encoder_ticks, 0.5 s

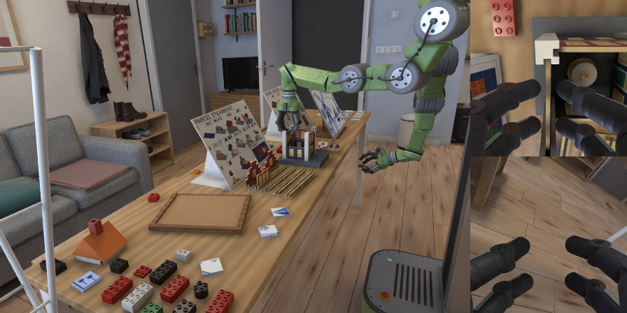R joints 80 -39 51 22 112 -66 -70, 322 -364 636, 88 -22 -42, 5 -84 55, 29, tips 18 -23 147, 18 22 147, -18 22 147, -18 -22 147. L joints -21 26 49 24 41 -120 60, 602 -2 894, 2 -1 -100, -100 4 -2, 13, tips 18 14 147, 18 -15 147, -18 -14 146, -18 14 147. Torso joints 714. Base. Camera 130 1302 1278, 47 -81 -34, -87 -48 -7
2958,1609,2632,2301,3327,1296,1251,29,18,-23,147,18,22,147,-18,22,147,-18,-22,147,1809,2339,2602,2323,2510,685,2727,13,18,14,147,18,-15,147,-18,-14,146,-18,14,147,714,0,0,2048

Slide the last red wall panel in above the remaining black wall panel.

2958,1607,2633,2301,3327,1296,1252,30,18,-23,147,18,23,147,-18,23,147,-18,-23,147,1826,2323,2707,2319,2591,551,2789,13,18,14,147,18,-15,147,-18,-15,147,-18,14,147,714,0,0,2048
